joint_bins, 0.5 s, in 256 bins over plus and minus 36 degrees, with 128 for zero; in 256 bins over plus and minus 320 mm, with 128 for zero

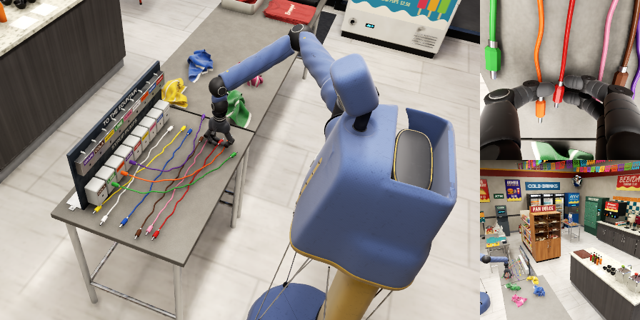R joints 90 63 -117 106 -67 -10 139, 640 -492 4, -1 -7 -100, 99 -12 0, 12, tips 0 -20 159, 15 15 160, -15 15 161. Torso joints 764. Base. Camera 150 1082 1547, 16 -69 -71, -95 -30 8

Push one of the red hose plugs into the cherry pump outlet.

128 128 128 128 128 128 128 0 128 137 121 128 121 123 128 120 123 128 128 128 128
